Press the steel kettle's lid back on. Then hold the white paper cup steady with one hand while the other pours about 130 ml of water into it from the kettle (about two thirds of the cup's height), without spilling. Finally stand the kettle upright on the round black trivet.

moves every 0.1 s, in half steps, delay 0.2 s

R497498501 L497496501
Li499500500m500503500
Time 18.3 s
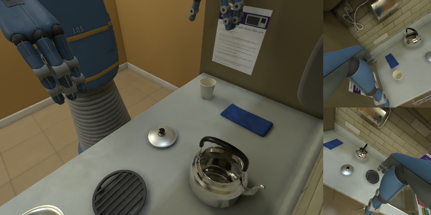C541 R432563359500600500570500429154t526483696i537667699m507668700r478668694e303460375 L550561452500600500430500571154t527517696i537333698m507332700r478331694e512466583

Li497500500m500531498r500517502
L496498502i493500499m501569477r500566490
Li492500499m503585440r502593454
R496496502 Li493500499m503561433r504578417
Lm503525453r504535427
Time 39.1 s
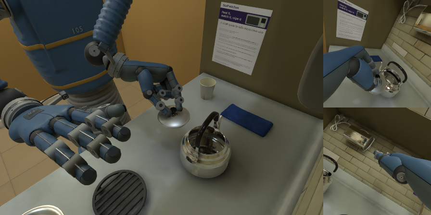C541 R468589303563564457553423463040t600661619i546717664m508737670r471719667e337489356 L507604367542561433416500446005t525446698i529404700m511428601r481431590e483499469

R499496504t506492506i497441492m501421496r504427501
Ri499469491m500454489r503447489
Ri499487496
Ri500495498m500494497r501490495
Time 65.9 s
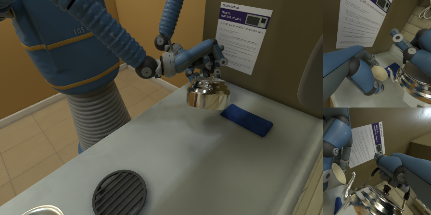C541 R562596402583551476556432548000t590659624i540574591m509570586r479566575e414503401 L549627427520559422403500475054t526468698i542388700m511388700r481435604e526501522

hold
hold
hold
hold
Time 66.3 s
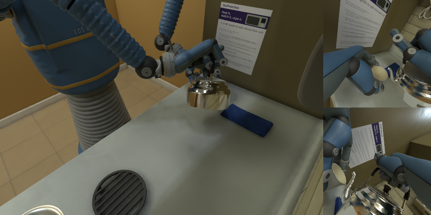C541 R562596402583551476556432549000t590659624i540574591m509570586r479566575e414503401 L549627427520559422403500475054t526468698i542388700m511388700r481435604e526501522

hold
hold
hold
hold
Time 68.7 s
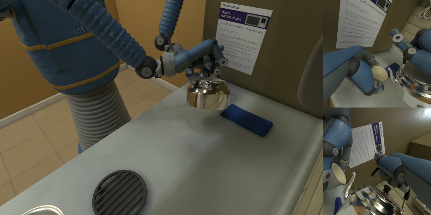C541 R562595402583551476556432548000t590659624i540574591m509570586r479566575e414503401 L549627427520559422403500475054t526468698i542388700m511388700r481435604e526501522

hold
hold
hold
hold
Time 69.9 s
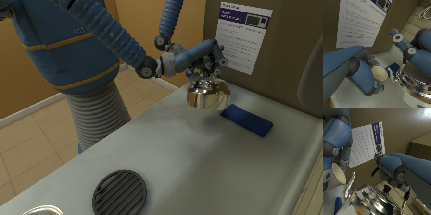C541 R562596402583551476556432548000t590659624i540574591m509570586r479566575e414503401 L549627427520559422403500475054t526468698i542388700m511388700r481435604e526501522

hold
hold
hold
hold
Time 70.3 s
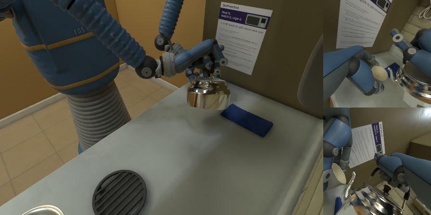C541 R562596402583551476556432548000t590659624i540574591m509570586r479566575e414503401 L549627427520559422403500475054t526468698i542388700m511388700r481435604e526501522

hold
hold
hold
hold
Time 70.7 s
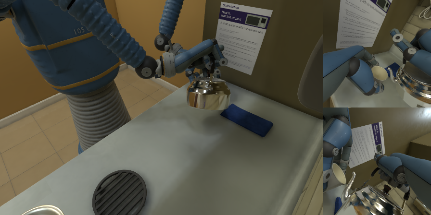C541 R562596402583551476556432548000t590659624i540574591m509570586r479566575e414503401 L549627427520559422403500475054t526468698i542388700m511388700r481435604e526501522

hold
hold
hold
hold
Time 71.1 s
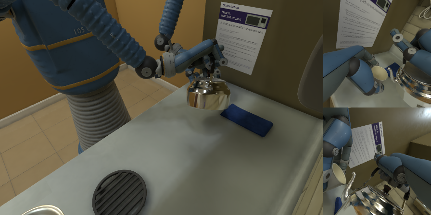C541 R562596402583551476556432548000t590659624i540574591m509570586r479566575e414503401 L549627427520559422403500475054t526468698i542388700m511388700r481435604e526501522

hold
hold
hold
hold
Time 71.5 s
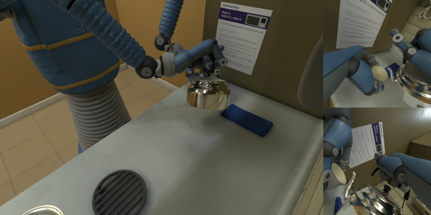C541 R562596402583551476556432548000t590659624i540574591m509570586r479566575e414503401 L549627427520559422403500475054t526468698i542388700m511388700r481435604e526501522

R494492501493500507500
R496490502487500508500
R496490502483500510500e508508503
R496490502483500510500e504510498
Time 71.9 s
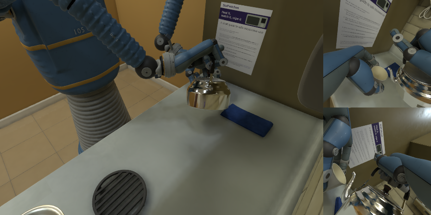C541 R562596402583551475556433549000t590659624i540574591m509570586r479566575e414502402 L549627427520559422403500475054t526468698i542388700m511388700r481435604e526501522

R494492501e502514497
Re508512503
Re511512505
Re511514505
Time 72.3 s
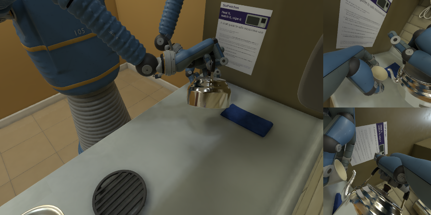C541 R562596402582550471557438554000t590659624i540574591m509570586r479566575e413502401 L549627427520559422403500475054t527468698i542388700m511388700r481435604e525501523

Re513514506
hold
hold
hold
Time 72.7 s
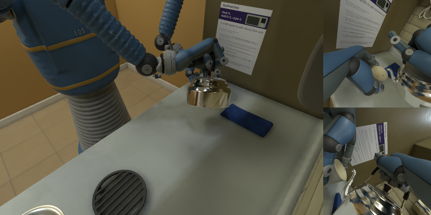C541 R562595402582550471557438554000t590659624i540574591m509570586r479566575e413502401 L549627427520559422403500475054t527468698i542388700m511388700r481435604e525501523

hold
R495492504493500507500
R495492504490500508500
R497492505487500508500
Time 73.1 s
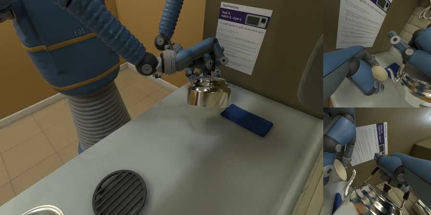C541 R562595402582550471557438554000t590659624i540574591m509570586r479566575e413501402 L549627427520559422403500475054t527468698i542388700m511388700r481435604e525501523

R497490505489500509500
R495490504
hold
hold
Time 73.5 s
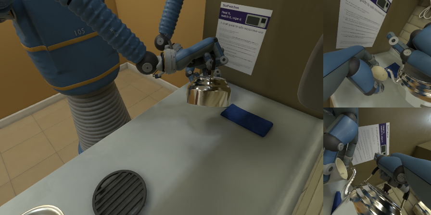C541 R563595402581550469558442557000t590659624i540574591m509570586r479566575e414500404 L549627427520559422403500475054t527468698i542388700m511388700r481435604e525501523

R494492501497498505500
hold
hold
Lm500503500r500500501
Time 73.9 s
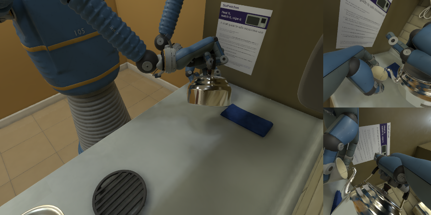C541 R562595402581550468558442558000t590659624i540574591m509570586r479566575e413500404 L549627427520559422403500475054t527468698i542388700m511388700r481435604e525501523

hold
hold
hold
hold
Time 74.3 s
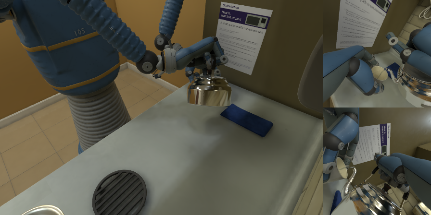C541 R562595402581550469558442558000t590659624i540574591m509570586r479566575e413500404 L549627427520559422403500475054t527468698i542388700m512389700r481435604e525501523

hold
hold
hold
hold
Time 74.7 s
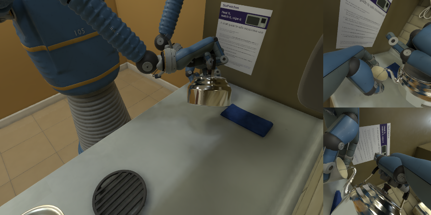C541 R562595402581550469558442558000t590659624i540574591m509570586r479566575e413500404 L549627427520559422403500475053t527468698i542388700m512389700r481435605e525501523

hold
hold
hold
hold
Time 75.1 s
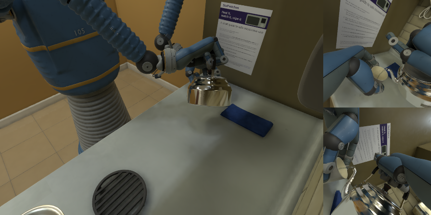C541 R562595402581550469558442558000t590659624i540574591m509570586r479566575e413500404 L549627427520559422403500475053t527468698i542388700m512389700r481435605e525501523

hold
hold
hold
hold
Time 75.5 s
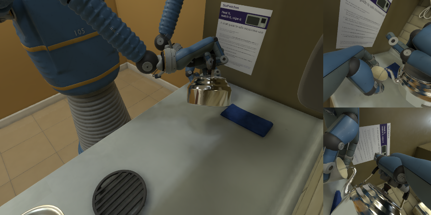C541 R562595402581550469558442558000t590659624i540574591m509570586r479566575e413500404 L549627427520559422403500475053t527468698i542388700m512389700r481435605e525501523

hold
hold
hold
hold
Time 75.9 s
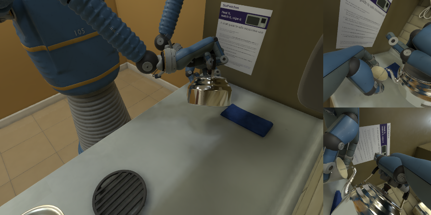C541 R562595402581550469558442558000t590659624i540574591m509570586r479566575e413500404 L549627427520559422403500475053t527468698i542388700m512389700r481435605e525501523

hold
hold
hold
hold
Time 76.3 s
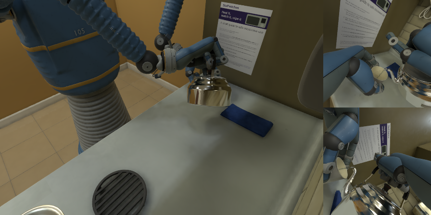C541 R562595402581550469558442558000t590659624i540574591m509570586r479566575e413500404 L549627427520559422403500475053t527468698i542388700m512389700r481435605e525501523

hold
hold
hold
hold
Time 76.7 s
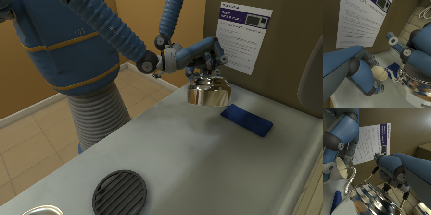C541 R562595402581550469558442558000t590659624i540574591m509570586r479566575e413500404 L549627427520559422403500475053t527468698i542388700m512389700r481435605e525501523

hold
R495492504494500505500e506518495
R495492504490500508500e504518491
R495492504487500508500e502514489
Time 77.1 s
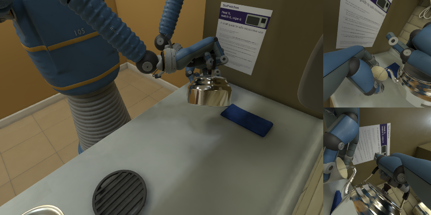C541 R562595402581550469558443558000t590659624i540574591m509570586r479566575e413500403 L549627427520559422403500475053t527468698i542388700m512389700r481435605e525501523

R493490503487500508500e505510493
Re506512499
Re508514503
Re509514504
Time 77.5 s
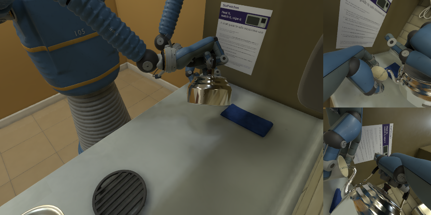C541 R563595402580548465559446561000t590659624i540574591m509570586r479566575e412500401 L549627427520559422403500475053t527468698i542388700m512389700r481435605e525501523

Re509514504
Re510514507
Re510512507
Re510512507
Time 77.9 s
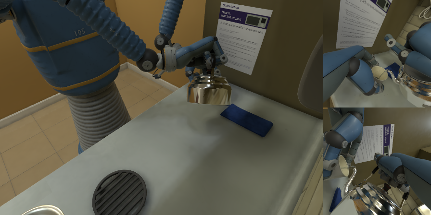C541 R562595402580548465559447561000t590659624i540574591m509570586r479566575e412500401 L549627427520559422403500475053t527468698i542388700m512389700r481435605e525501523

Re510512507
Re510512507
Re510512507
Re510512507
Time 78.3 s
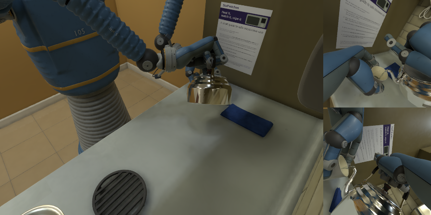C541 R562595402580548465558447561000t590659624i540574591m509570586r479566575e412500401 L549627427520559422403500475053t527468698i542388700m512389700r481435605e525501523

Re510512507
Re510512507
Re510512507
Re510512507
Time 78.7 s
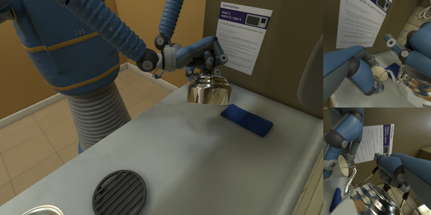C541 R562595402580548465558447561000t590659624i540574591m509570586r479566575e412500401 L549627427520559422403500475053t527468698i542388700m512389700r481435605e525501523

Re510512507
Re510512507
Re510512507
Re510514507
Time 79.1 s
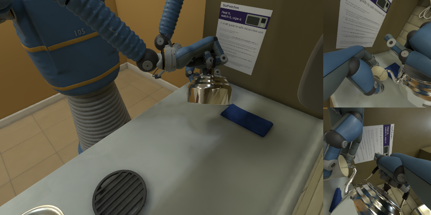C541 R562595402580548465558447561000t590659624i540574591m509570586r479566575e412500401 L549627427520559422403500475053t527468698i542388700m512389700r481435605e525501523

Re510514507
Re510514507
Re510514507
Re510514507
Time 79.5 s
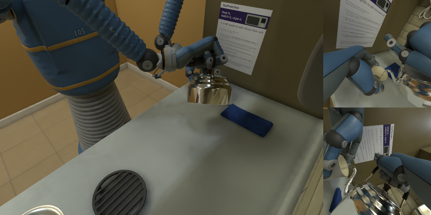C541 R562595402580548465558447561000t590659624i540574591m509570586r479566575e412500401 L549627427520559422403500475053t527468698i542388700m512389700r481435605e525501523

Re510514507
Re510514507
Re510514507
Re510514507
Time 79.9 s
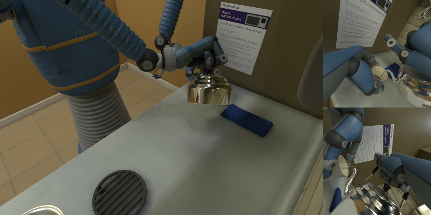C541 R562595402580548465558447561000t590659624i540574591m509570586r479566575e412500401 L549627427520559422403500475053t527468698i542388700m512389700r481435605e525501523

Re510514507
Re510514507
Re510514507
Re510514507
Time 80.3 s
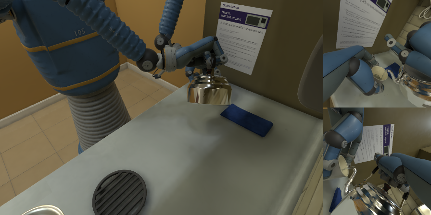C541 R562595402580548465558447561000t590659624i540574591m509570586r479566575e412500401 L549627427520559422403500475053t527468698i542388700m512389700r481435605e525501523

Re510514507
Re510514507
Re510514507
Re510514507
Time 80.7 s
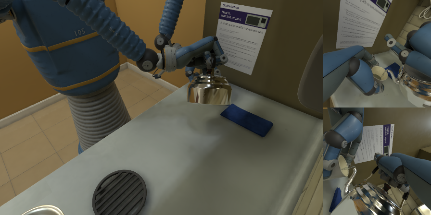C541 R562595402580548465558447561000t590659624i540574591m509570586r479566575e412500401 L549627427520559422403500475053t527468698i542388700m512389700r481435605e525501523

Re510514507
Re510514507
Re510514507
Re510514507
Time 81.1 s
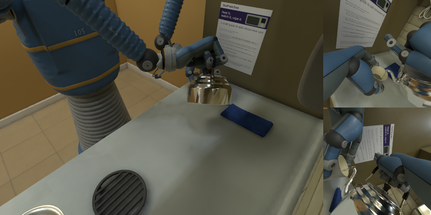C541 R562595402580548465558447561000t590659624i540574591m509570586r479566575e412500401 L549627427520559422403500475053t527468698i542388700m512389700r481435605e525501523

Re510514507
Re510514507
Re510514507
Re510514507
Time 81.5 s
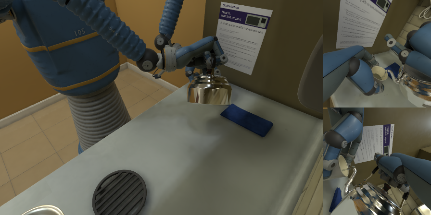C541 R562595402580548465559447561000t590659624i540574591m509570586r479566575e412500401 L549627427520559422403500475053t527468698i542388700m512389700r481435605e525501523

Re510514507
Re510514507
Re510514507
Re510514507
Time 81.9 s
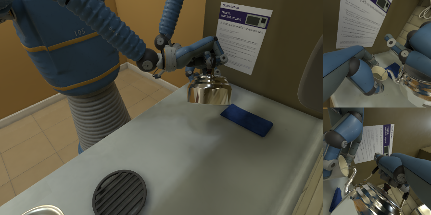C541 R562595402580548465559447561000t590659624i540574591m509570586r479566575e412500401 L549627427520559422403500475053t527468698i542388700m512389700r481435605e525501523

Re510514507
Re510514507
Re510514507
Re510514507
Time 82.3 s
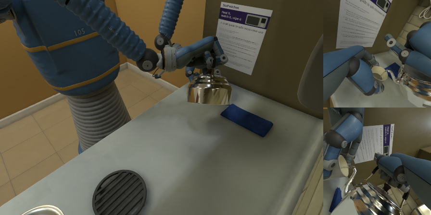C541 R562595402580548465559447561000t590659624i540574591m509570586r479566575e412500401 L549627427520559422403500475053t527468698i542388700m512389700r481435605e525501523

Re510514507
Re510514507
Re510514507
Re510514507
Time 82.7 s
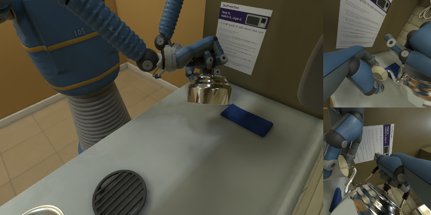C541 R562595402580548465559447561000t590659624i540574591m509570586r479566575e412500401 L549627427520559422403500475053t527468698i542388700m512389700r481435605e525501523

Re510514507
Re510514507
Re510514507
Re510514507
